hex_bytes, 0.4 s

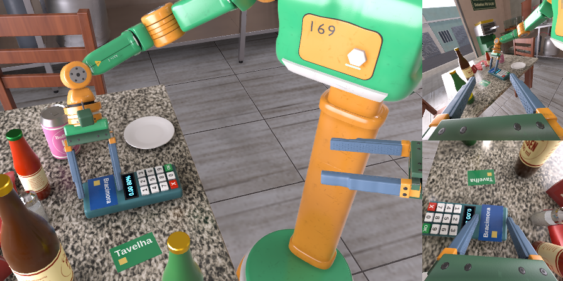R -227 604 538, 15 85 -50, -96 0 -29, 65. L 177 404 412, -92 20 35, 38 15 91, 80. Camera 1402, 0 66 75, 100 1 0

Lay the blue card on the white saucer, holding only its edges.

7FC7FA7FE80080980663D8008027FB800800800000
